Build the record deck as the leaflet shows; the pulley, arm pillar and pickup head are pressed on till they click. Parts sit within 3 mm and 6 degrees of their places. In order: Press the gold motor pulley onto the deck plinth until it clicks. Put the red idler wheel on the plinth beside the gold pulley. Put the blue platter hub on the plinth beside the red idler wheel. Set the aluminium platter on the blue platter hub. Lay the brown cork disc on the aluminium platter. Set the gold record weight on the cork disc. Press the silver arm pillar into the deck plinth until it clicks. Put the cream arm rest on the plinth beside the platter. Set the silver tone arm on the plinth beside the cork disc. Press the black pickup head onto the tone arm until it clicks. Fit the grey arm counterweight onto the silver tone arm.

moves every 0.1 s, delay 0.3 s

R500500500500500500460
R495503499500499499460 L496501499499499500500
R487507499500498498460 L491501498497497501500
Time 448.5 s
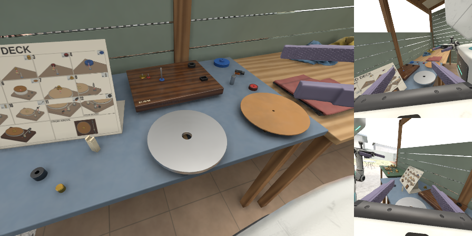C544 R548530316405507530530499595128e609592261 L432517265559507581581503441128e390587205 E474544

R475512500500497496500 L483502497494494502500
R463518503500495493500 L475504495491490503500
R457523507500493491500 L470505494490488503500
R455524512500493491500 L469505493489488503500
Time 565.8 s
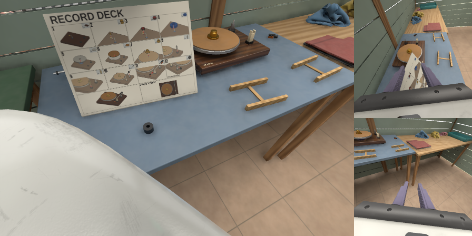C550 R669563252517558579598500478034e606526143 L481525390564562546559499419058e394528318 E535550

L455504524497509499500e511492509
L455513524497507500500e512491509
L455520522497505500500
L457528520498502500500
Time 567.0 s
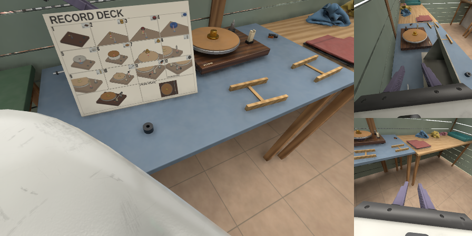C550 R669563252517558579598500478034e606526143 L428554412573563528543490410058e400529323 E535550

L476546499504494504500
L480540498503494503500
L486533498502495502500
L492524499501497502500
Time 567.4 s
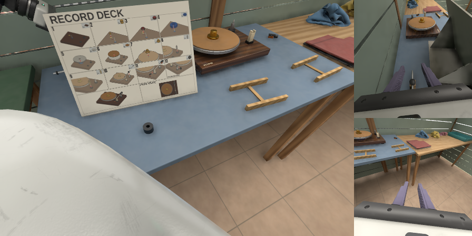C550 R669563252517558579598500478034e606526143 L417575412567565536550496414058e391534315 E535550

L497516500
L499508501
hold
hold
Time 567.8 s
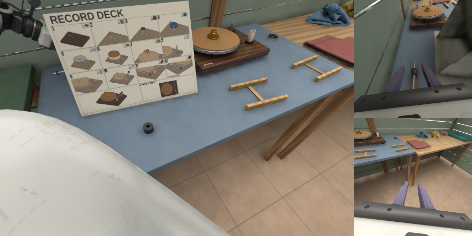C550 R669563252517558579598500478034e606526143 L413586412564566541555499416058e388535312 E535550

hold
hold
L501500500501500500500
L502500500
hold
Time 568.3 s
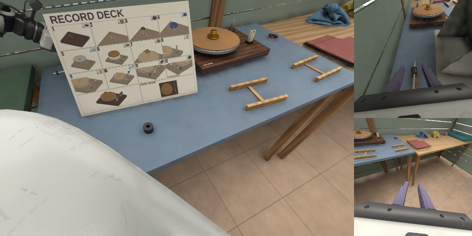C550 R669563252517558579598500478034e606526143 L413587412563566541555499416058e388535312 E535550

hold
hold
L502506500
L504512501499500501500
L506517503
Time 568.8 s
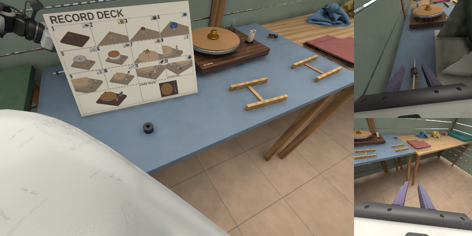C550 R669563252517558579598500478034e606526143 L413587412563565541555500416058e388535312 E535550

L506519504
L504517503
L502511502
hold
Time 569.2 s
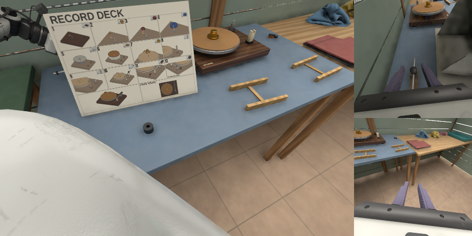C550 R669563252517558579598500478034e606526143 L415592413563566541554500416058e390536314 E535550

L501501500
hold
L500500500500500500460
L500499500500500500460
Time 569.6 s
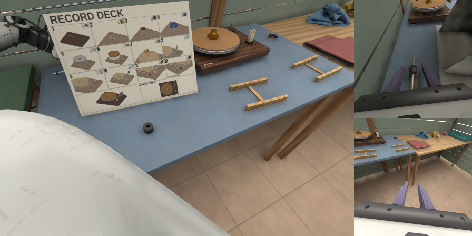C550 R669563252517558579598500478034e606526143 L416597414563566541555500416058e390537314 E535550

L500499500500500500460
L500500500500500500460
L500500500500500500473
hold
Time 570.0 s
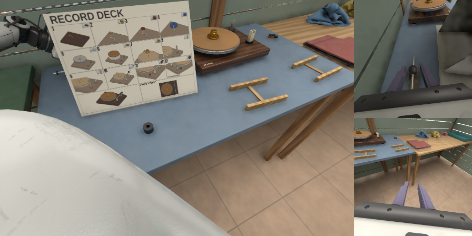C550 R669563252517558579598500478034e606526143 L416596413563566541555500416027e390537314 E535550

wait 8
L499492500
L497482499500498500500
L489470496500494500500
L481462493500489500500
L476457490501486499500e476485466
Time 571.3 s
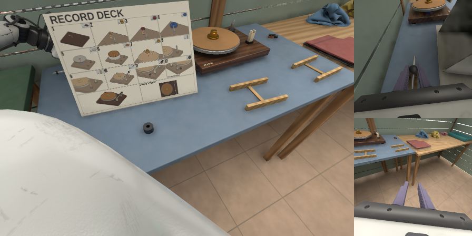C550 R669563252517558579598500478034e606526143 L416594413563566541555500416027e389536313 E535550

L476455488501485499500e478489464
L478455486500484500500e482488465
L481454485500484500500
L484454483500484499500
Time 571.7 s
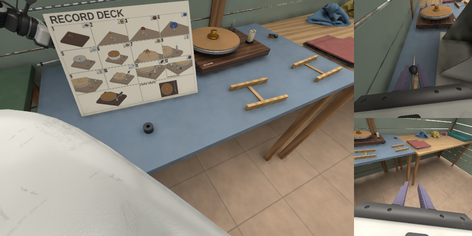C550 R669563252517558579598500478034e606525143 L407577410554566552569500427027e379529299 E535550

L488453482500484499500
L491453481500483500500
L494453480499483500500
L497454479500484499500
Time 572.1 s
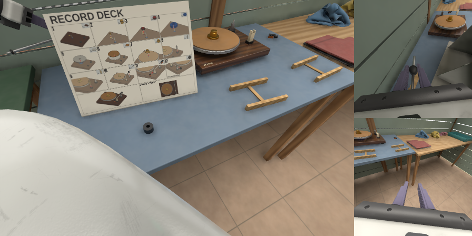C550 R669563252517558579598500478034e606526143 L399557403540566564585500447027e374522284 E535550

L499455478500484499500
L501456477500484499500e506473478
L504458477500485499500
L505464481500487499500
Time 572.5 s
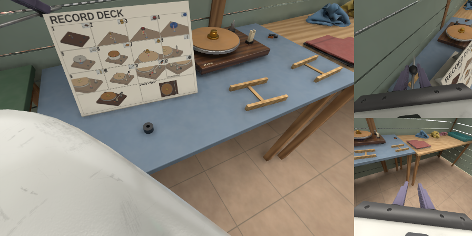C550 R669563252518558579598500478034e606526143 L397536394522566572595501470027e375509272 E535550

L505472484499490500500
L504481489500494500500e506488494
L502488493500496500500e502497497
L500494497
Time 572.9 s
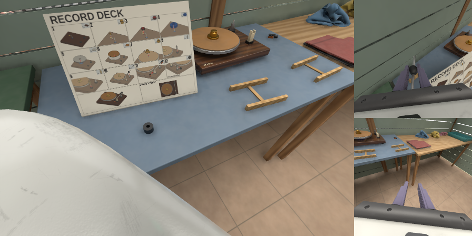C550 R669563252518558579598500478034e606526144 L398519385506566575600500491027e379498264 E535550

hold
hold
hold
B500500499
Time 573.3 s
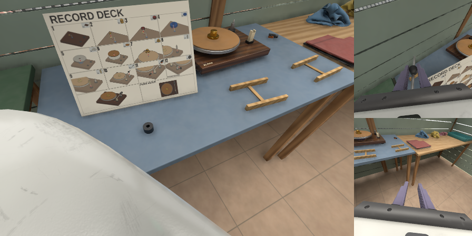C550 R669563252517558579598500478034e606526143 L399514382502566575600501497027e379497264 E535550

B500500494
B500500485
B500500474
R500500499 L502500500 B500500464
B500500454
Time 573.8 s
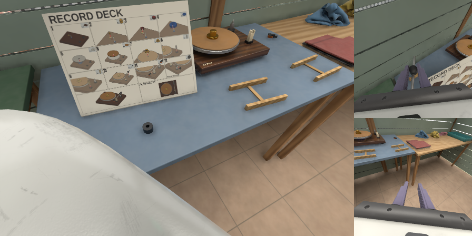C550 R669563252517558579598500478034e605526142 L399514382502566575600500496027e380497265 E535550

R500500499 B500500445
R501500499 L501499501 B500500438
R501500499 B500500432
B500500428
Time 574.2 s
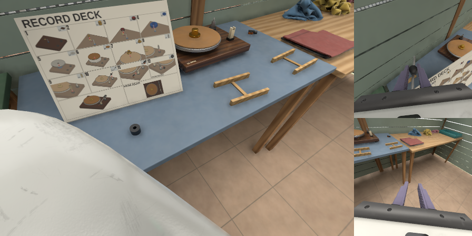C550 R669563252518558579598500478034e604525141 L400514382502566575600501496027e381497266 E535550

B500500424
R500500499 B500500422
B500500422
B500500424
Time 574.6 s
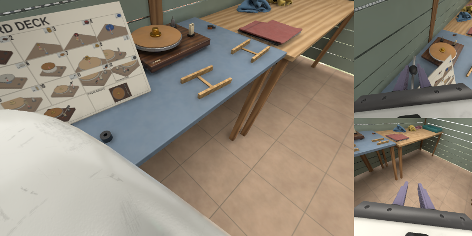C550 R669563251517558579598500478034e603525140 L400514382502566575600501497027e381496268 E535550

L500500500 B500500427
B500500431
B500500437
R499500501 L500500499 B500500444
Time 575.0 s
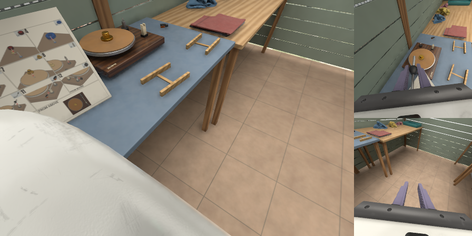C550 R669563251517558579598500478034e603525140 L400514382502566575600501497027e381496267 E535550

B500500452
R500500501 B500500461
L499500500 B500500471
B500500481
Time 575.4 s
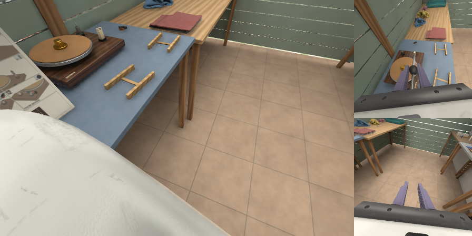C550 R669563251517558579598500478034e604525141 L400514382502566575600501497027e380496266 E535550

R499500501 L499500499
R499500502 L498500499 B503500501
B508500505
B513500508
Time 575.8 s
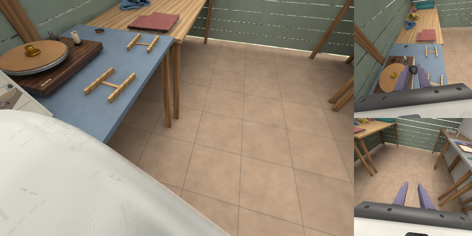C550 R669563251517558579598500478034e606525143 L400514382502566575600501497027e380497264 E535550

B519500512
B525500515
B531501518
B536501522
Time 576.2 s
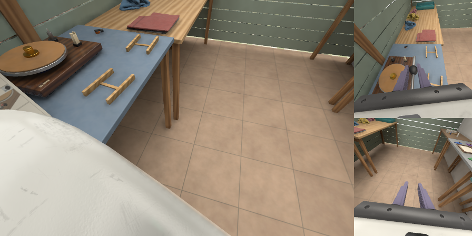C550 R669563252517558579598500478034e607526145 L399514382502566575600500496027e380497264 E535550

L500500500500499500500 B541501525
L500500500 B546501528
R501501501 B550501530
L500501501 B554502533
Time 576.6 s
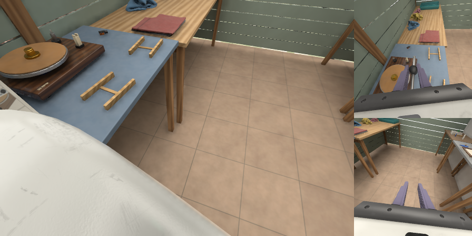C550 R669563252517558579598500478034e608526147 L399514382502566575600500497027e381497264 E535550

B558502535
B561502537
B564502539
B567503541
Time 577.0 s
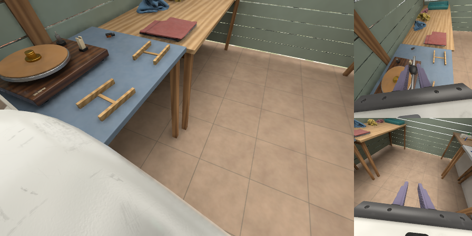C550 R669563252517558579598500478034e609526148 L399514382502566575600500497027e381497265 E535550

B569503542
B570503543
B571503544
B572503544
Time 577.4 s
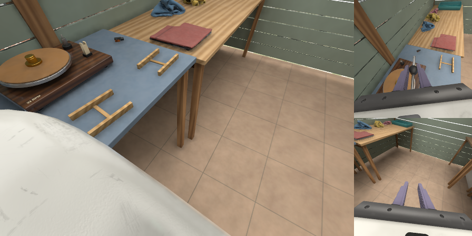C550 R669563252517558579598500478034e609526149 L399514382502566575600500497027e381497265 E535550

B573503544
B573503544
L499500500 B571503544
B570502543
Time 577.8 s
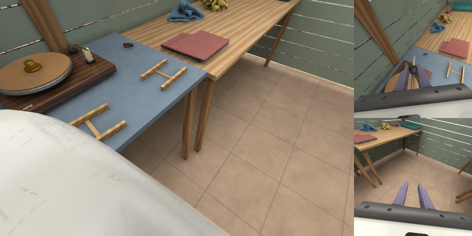C550 R669563252517558579598500478034e609526149 L399514382502566575600500497027e381497265 E535550

R499499500 B569502542
B567502540
B564503539
B560503537
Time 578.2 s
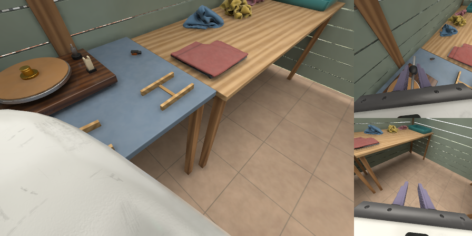C550 R669563252517558579598500478034e609526149 L399514382502566575600500497027e381497265 E535550

B557502535
B554501533
B550501530
L500500500 B545501527
